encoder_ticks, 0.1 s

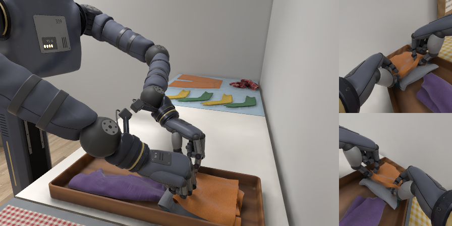R joints 89 40 -125 77 33 0 83, 674 -186 55, 16 34 -93, 90 33 28, 0, tips 16 37 124, 16 58 125, 7 44 68, -10 41 61, -21 41 54. L joints 68 8 -94 73 13 -49 98, 659 -96 55, 29 -30 -91, -95 3 -31, 0, tips 15 -38 123, 16 -58 125, 6 -44 67, -10 -41 61, -21 -39 54. Torso joints 656. Base. Camera 832 -617 401, -39 86 -34, 90 43 4
3059,2507,624,2924,2426,2053,2987,0,16,37,124,16,58,125,7,44,68,-10,41,61,-21,41,54,2821,2141,979,2879,2196,1487,3158,0,15,-38,123,16,-58,125,6,-44,67,-10,-41,61,-21,-39,54,656,0,0,2048

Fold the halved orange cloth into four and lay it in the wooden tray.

3060,2519,629,2941,2422,2044,2983,13,15,25,125,15,68,126,7,43,73,-10,41,62,-21,40,58,2818,2147,981,2898,2192,1474,3161,11,15,-27,124,15,-67,126,6,-44,74,-10,-40,66,-21,-39,56,656,0,0,2048
